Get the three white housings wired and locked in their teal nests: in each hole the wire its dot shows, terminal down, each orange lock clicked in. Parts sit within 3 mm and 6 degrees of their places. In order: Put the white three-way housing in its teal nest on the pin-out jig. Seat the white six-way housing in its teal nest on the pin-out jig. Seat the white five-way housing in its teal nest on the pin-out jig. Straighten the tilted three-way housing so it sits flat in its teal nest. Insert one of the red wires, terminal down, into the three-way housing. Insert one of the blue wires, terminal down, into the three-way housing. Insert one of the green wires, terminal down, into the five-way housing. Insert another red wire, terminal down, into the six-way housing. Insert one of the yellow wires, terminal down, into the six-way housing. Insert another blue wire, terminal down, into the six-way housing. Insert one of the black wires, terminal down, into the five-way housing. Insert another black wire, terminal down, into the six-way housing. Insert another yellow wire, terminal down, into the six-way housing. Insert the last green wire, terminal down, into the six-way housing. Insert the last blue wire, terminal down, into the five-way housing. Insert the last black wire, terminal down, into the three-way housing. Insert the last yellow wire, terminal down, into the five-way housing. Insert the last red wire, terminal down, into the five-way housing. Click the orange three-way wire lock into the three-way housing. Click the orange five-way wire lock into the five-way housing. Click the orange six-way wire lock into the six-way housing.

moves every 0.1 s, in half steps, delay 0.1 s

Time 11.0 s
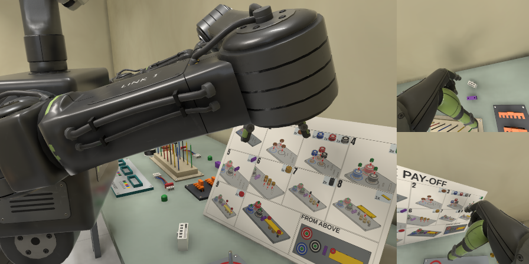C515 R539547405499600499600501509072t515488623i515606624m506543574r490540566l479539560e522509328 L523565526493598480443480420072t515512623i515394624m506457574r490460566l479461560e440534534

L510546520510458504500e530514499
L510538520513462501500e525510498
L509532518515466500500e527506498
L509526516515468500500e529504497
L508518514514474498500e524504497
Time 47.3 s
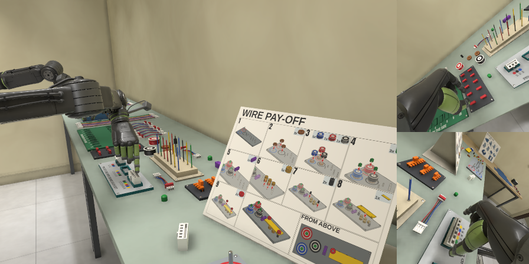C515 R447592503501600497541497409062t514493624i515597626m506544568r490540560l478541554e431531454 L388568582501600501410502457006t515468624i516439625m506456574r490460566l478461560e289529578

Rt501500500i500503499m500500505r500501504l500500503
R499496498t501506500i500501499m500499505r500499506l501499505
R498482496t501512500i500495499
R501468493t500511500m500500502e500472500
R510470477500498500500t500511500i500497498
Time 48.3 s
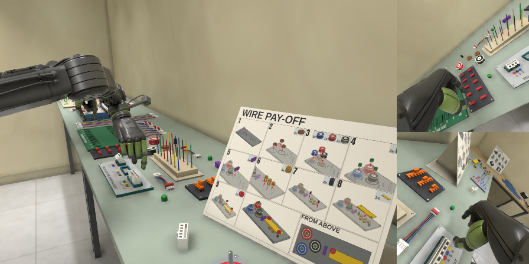C515 R457586483502600498565498424027t515518625i515577626m506544574r490540566l479539560e441514431 L388568582502600500410502457006t515468624i516439625m506456574r490460566l478461560e289529578

R550498395501438502500t500501500i500496500m500500499e526472362
R550498395501436502500t500504499i500493499e516488349
R548496396500436500500t500512498i501486498m500500497r500500498l500500498e501498342
R551496393499438498500t500504499i500496499m500500501r500500501l501500500
R553498392500442500500t500496501i500505501r500500501l500500501
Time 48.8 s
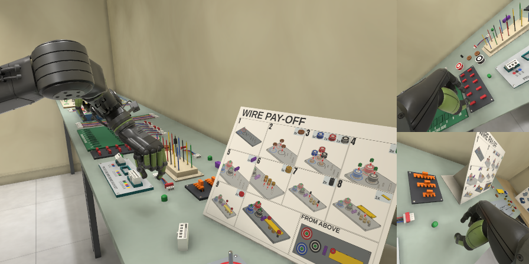C515 R471586455501600500597499474012t515527623i516565624m506544572r490540565l479539558e443511389 L388568582501600500410502457006t515468624i516439625m506456574r490460566l478461560e289529577

R552498390500450500500i499508501m500500502
R551498393500472500500
R549500398500490500500
R544504411e461534430
R537508422
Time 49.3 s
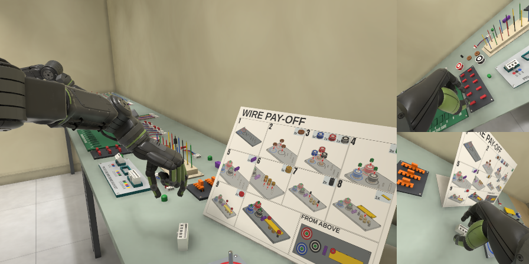C515 R484586427500600501600500498023t515520625i515573625m506544574r490540566l478539560e430518358 L388568582501600501410502457006t515468624i516439625m506456574r490460566l478461560e289530577

R531512438
R525516451
R516522465
R509526479499500498500
R504528490
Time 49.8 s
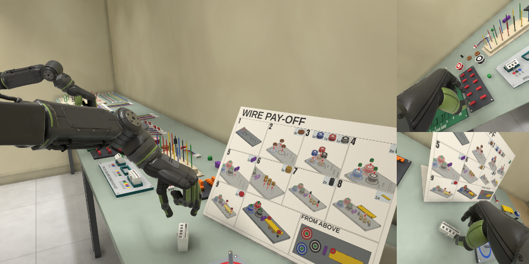C515 R490592415501600500600499498023t515520625i515573625m506544574r490540566l478539560e426523352 L388568582501600501410502457006t515468624i516439625m506456574r490460566l478461560e289530578

R501528497
R498516501
R498504501
hold
hold
hold
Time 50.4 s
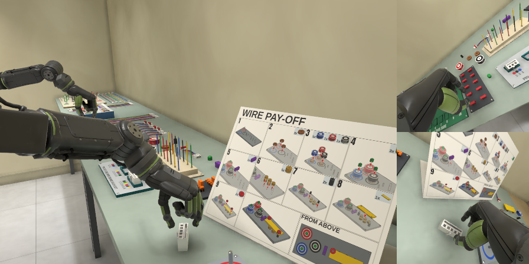C515 R490596415501600500600499498023t515520625i515573625m506544574r490540566l478539560e426524353 L388568582501600501410502457006t515468624i516439625m506456574r490460566l478461560e289530578

hold
R498498501
hold
R498498501
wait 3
R496506500t500507500i500496500
R494514500499500503500
R496524500t500506500i500496500
R497528499t500505500i500496500e507518506
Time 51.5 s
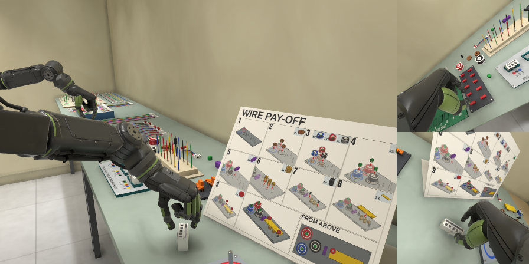C515 R489598415500600500600500498015t515526625i515570625m506543574r490540566l478539560e427525354 L388568582501600501410502457006t515468624i516439625m506456574r490460566l478461560e289530578

R497526499t500505500i500496500
R499518498i500496500
R499508498t500504500i500496500
Rt500505500i500496500
Rt499500500i500498500
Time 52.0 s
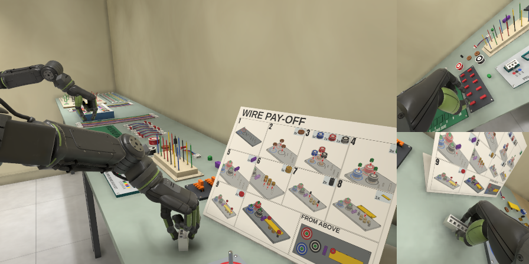C515 R489604415500600500600500498007t515532625i515565625m506543574r490540566l478539560e428527354 L388568582501600501410502457006t515468624i516439625m506456574r490460566l478461560e289529577

Rt500505498i500495499l501500499
Rt501510496i501490497m500500497r500500497l501500497
Rt502515495i502486496
Rt501513496m500500497r500500497l501500497
Rt501513496i502486496m500500497r500500497l501500498
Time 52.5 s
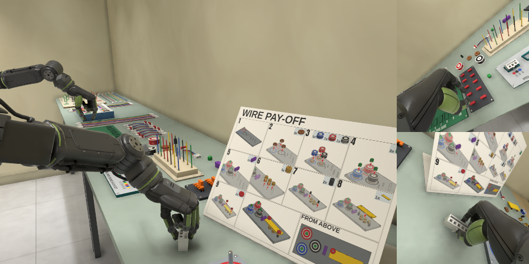C515 R489604415500600500600500498005t515534624i515564625m506544572r490540563l479539557e428527354 L388568582501600501410502457006t515468624i516439625m506456574r490460566l478461560e289529577

Rm500500497l500500498
Rt501514496m500500497r500500497l500500498
hold
R500496500i502487496m500500497r500501497l500501498
R499472498
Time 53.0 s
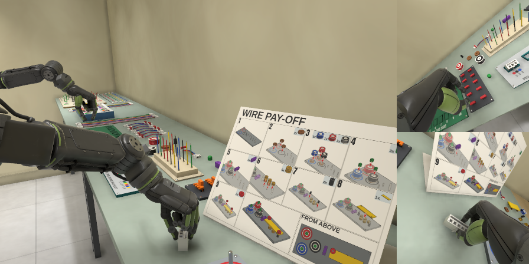C515 R489603415500600500600500498005t515534624i515563625m506544567r490540559l479540554e428527354 L388568582501600501410502457006t515468624i516439625m506456574r490460566l478461560e289529577

R497442499m500500497r500501498l500501498
R496432502
R495438504m500501498r500501499l500501499
R493444509
R492450516500498500500
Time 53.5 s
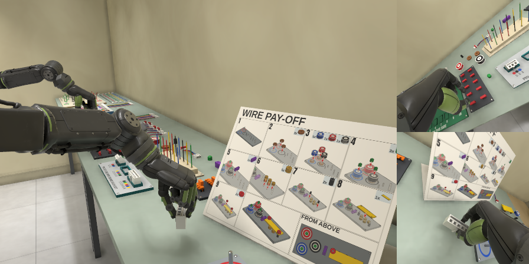C515 R489588416500600500600500498005t515534624i515563625m506545563r490541557l478541551e425524352 L388568582501600501410502457006t515468624i516439625m506456574r490460566l478461560e289529577

R486456525500496500500r499501499l500501499
R484462530500496500500
R481470538500494500500
R477476544500494500500e516482524
R475482549500494500500e518478527
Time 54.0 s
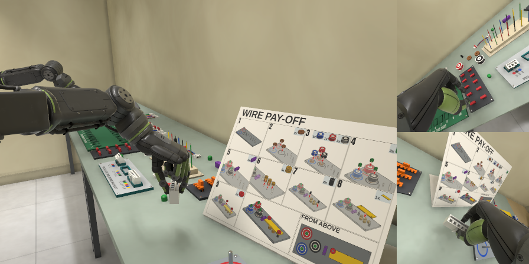C515 R484579426500600500600500503005t515534624i515563625m506545563r490542556l478542551e428520355 L388568582501600501410502457006t515468624i516439625m506456574r490460566l478461560e289529577

R472488554500494500500
R463492569500492500500
R457496585500490500500
R450498600500488500500
R446500611500486500500e540476592
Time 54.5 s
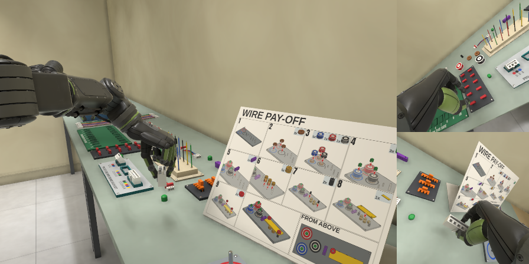C515 R474577447500600499599500511005t515534624i515563625m506545563r490542556l478542551e437515369 L388568582501600501410502457006t515468624i516439625m506456574r490460566l478461560e289529577

R443498614500486500500
R440498613500486500500
R442498612503486501500
R444498611503486501500
R443498610500486500500
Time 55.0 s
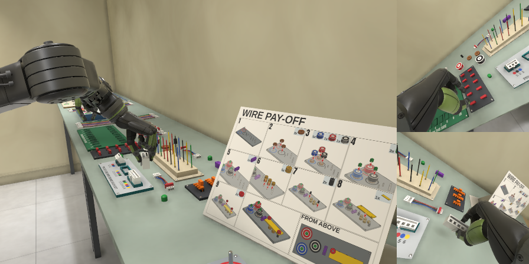C515 R459577479500600499597500524005t515534624i515563625m506545563r490542556l478542551e444511398 L388568582501600501410502457006t515468624i516439625m506456574r490460566l478461560e289529578

R442498612500486500500e497492616
R443498610502488499500e488492613
R447498604502488499500e482500604
R454500588502488499500
R463502569503492501500
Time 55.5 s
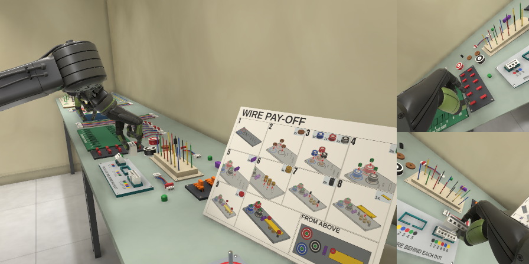C515 R445577509501600499593499536005t515534624i515563625m506545563r490542556l478542551e441511427 L388568582501600501410502457006t515468624i516439625m506456574r490460566l478461560e289529578

R471506557503494501500
R475512549500494500500
R476520542500494500500
R480524536502496499500
R483530528502498499500
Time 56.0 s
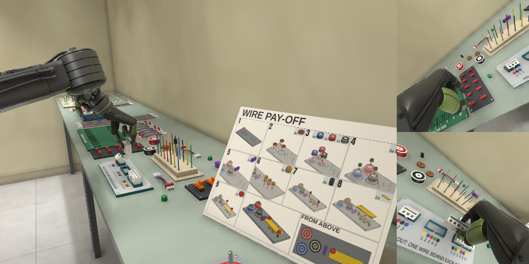C515 R438582523500600500591500541005t515534624i515563625m506545563r490542556l478542551e437515441 L388568582501600501410502457006t515468624i516439625m506456574r490460566l478461560e289529578

R488534522
R491540515
R494546507500498500500e498544516
R499542503e503554507
R500534500502500499500e503552503
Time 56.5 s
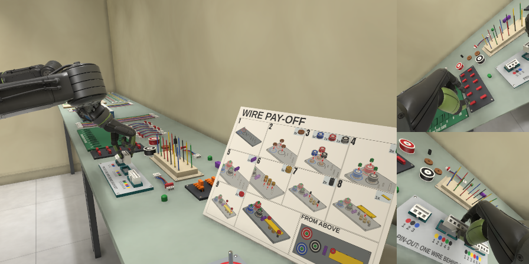C515 R436594527500600499591500542005t515534624i515563625m506545563r490542556l478542551e436525446 L388568582501600501410502457006t515468624i516439625m506456574r490460566l478461560e289529578

R499518498e501532502
R498506496e499512503
hold
hold
hold
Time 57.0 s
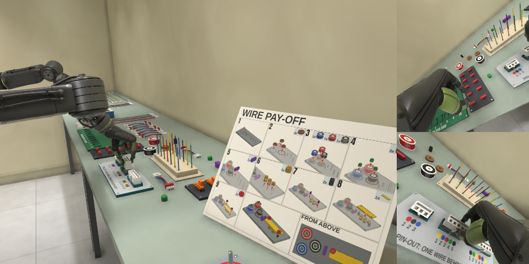C515 R436597527501600500591499542005t515534624i515563625m506545563r490542556l478542551e436529446 L388568582501600501410502457006t515468624i516439625m506456574r490460566l478461560e289529578

hold
R500498496
hold
R500496496
hold
hold
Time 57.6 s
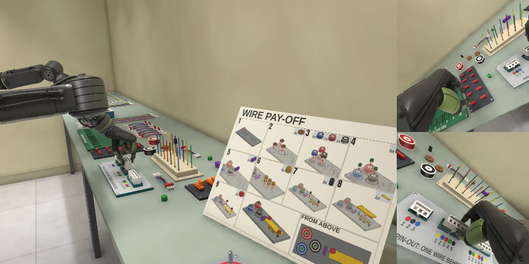C515 R436597527501600500591499542005t515534624i515563625m506545563r490542556l478542551e436529445 L388568582501600501410502457006t515468624i516439625m506456574r490460566l478461560e289529578

hold
R494502496503498497500
R491504495505498496500
R493506494
R498506496502500499500
R499510498
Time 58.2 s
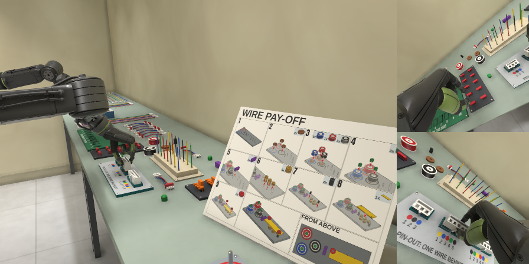C515 R435598527503600502591497542005t515534624i515563625m506545563r490542556l478542551e437530445 L388568582501600501410502457006t515468624i516439625m506456574r490460566l478461560e289529578

R499512498
R499510498
R500508496t500513496i502486495m500500499r500501500
hold
hold
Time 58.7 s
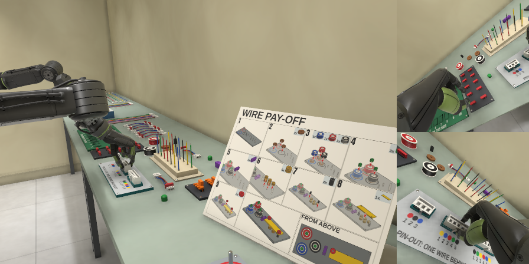C515 R435601527503600502591497542005t515533624i515563625m506545563r490543556l478542551e436531445 L388568582501600501410502457006t515468624i516439625m506456574r490460566l478461560e289530578

hold
hold
hold
Rt500507498i501493498 L517508478t500512500i499487500
R499496498t500501500i500500501 L535520460502504499500t500522500i499477500
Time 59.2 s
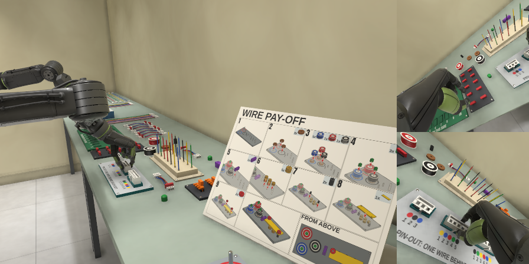C515 R435601527503600502591497542005t515533624i515563625m506545562r490543556l478542551e436531445 L389568582502600501410502456007t515469624i516438625m506456574r490460566l478461560e291530578

Rt500498500i500502500 L543526452508524499500t500520500
Rt500496500i500503500 L539524454516542496500i500489500
Rt500490499i500508499m500500502r500499502l500499501 L535522458519554494500
R497492497t500490500i500507500m500499507r500500504l501497503 L530518462521558494500
R497464497t500493500i500503500m500498508r500499503l501498506 L529518465521558494500
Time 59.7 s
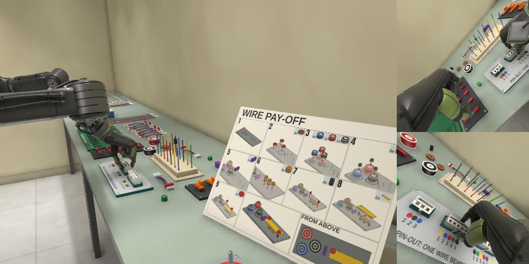C515 R435601527503600502591497542016t515526624i515570625m506545564r490542557l478542551e436531445 L400575570507599511401508490040t515491624i515416625m506456574r490460566l478461560e298536580

R499434498t500498500m500499507r500498506l501499503 L529518465519558494500
R501408497m500500505r500498505l500500502 L529518465519558494500
R500392494m500500502r500499505l500500502 L527518465520558492500
R501390493m500500502r500500502 L527518465520558492500
R501398491498500501500r500500502 L527518465521558494500
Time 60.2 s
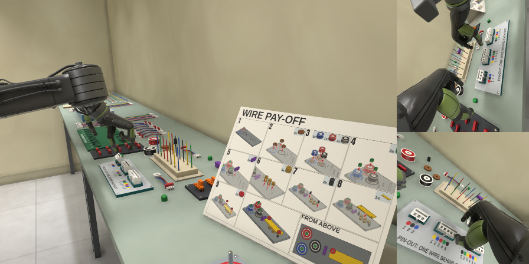C515 R435579526503600503591496542020t515522624i515571625m507543573r490540565l478540557e437517442 L408580561523595522412511545040t515491624i515416625m506456574r490460566l478461560e304541581

R503406490l500500502 L528520467521558494500
R504410490m500501501 L528520467521558494500
R505414487l501500501 L529522465521558494500e546522501
R507420484l501500501 L531524464519554494500e548522500
R508428482 L526524468512534497500
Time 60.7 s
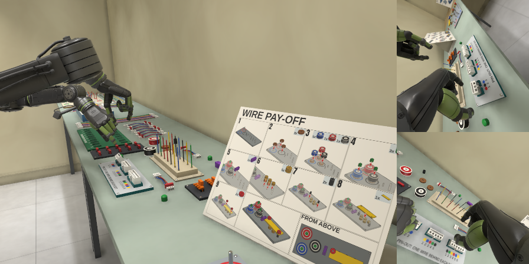C515 R436554524502600502591497542020t515522624i515571625m507544574r490540566l478540559e435505438 L417587552541589522449503586040t515491624i515416625m506456574r490460566l478461560e316547582

R507434480498498501500 L520526475506514500500
R508436477 L512526487
R510442477 L502522495500502500500
R512448471 L497512499
R515454468 L497502499
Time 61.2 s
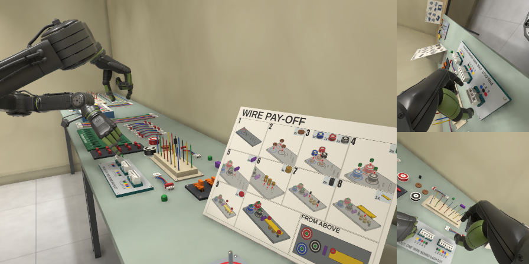C515 R439537519502600501590498543020t515522624i515571625m507544574r490540566l479540559e435497432 L421594548544587520460500591040t515491624i515416625m506456574r490460566l478461560e320551581

R516462465
R515472464
R516480461
R521484457 L499498498
R530490440498500501500
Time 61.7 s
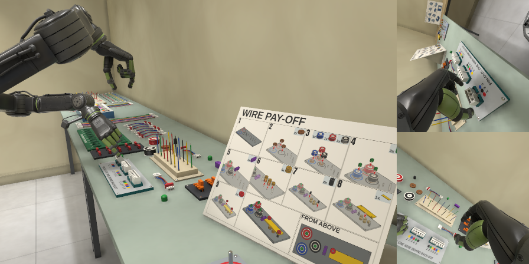C515 R444529509502600501590498543020t515522624i515571625m507544574r490540566l479540559e437495422 L420594548544587520459500591040t515491624i515416625m506456574r490460566l478461560e319551581

R538496424
R548498405
R556498389
R560498383499500503500
R557498386
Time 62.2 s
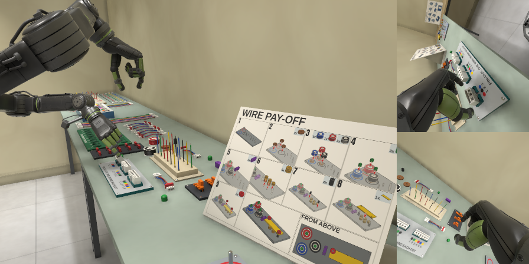C515 R457529485501600500590499543020t515522624i515571625m507544574r490540566l479540559e440500396 L421594548544587520459500591040t515491624i515416625m506456574r490460566l478461560e319551581

R551498397
R542498412
R531498438
R520498459
R508498482
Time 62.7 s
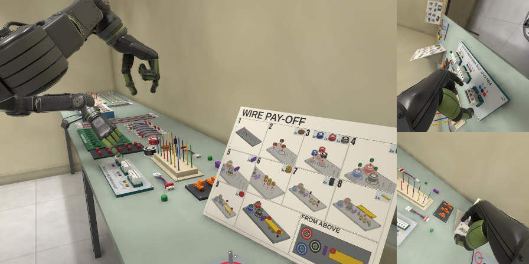C515 R468529462500600500590500543020t515522624i515571625m507544574r490540566l479540559e438506378 L421594548544587520459500591040t515491624i515416625m506456574r490460566l478461560e319551581

R500498494
hold
hold
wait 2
R498496501
hold
